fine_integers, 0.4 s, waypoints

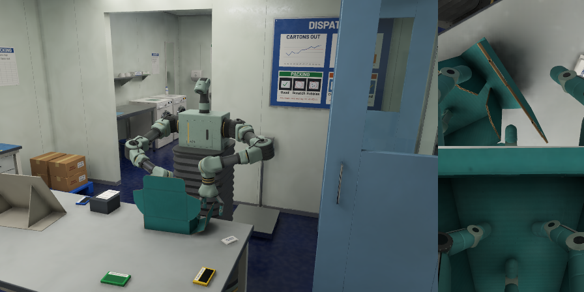R 512 -15 818, -1 0 -100, -91 41 1, 58, tips 0 -36 146, 32 18 147, -32 19 147. L 479 201 896, 0 0 -100, -9 100 0, 108, tips 0 62 147, 54 -31 147, -54 -31 147. Base. Camera 1834 710 1619, -91 -31 -26, -32 95 1
51213,-1505,81766,16982,-26374,-117,5754,0,-3634,14621,3202,1843,14672,-3155,1935,14666,47941,20085,89555,1484,-31355,-24,10842,0,6204,14686,5398,-3099,14686,-5403,-3112,14681,0,0,0

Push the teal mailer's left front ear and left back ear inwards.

50996,-1659,80852,17054,-26343,-13,5565,0,-3637,14616,3017,1649,14699,-2780,2055,14692,48237,18089,84736,1726,-31363,-34,10922,0,6218,14673,5397,-3109,14722,-5397,-3162,14717,17,-8,1
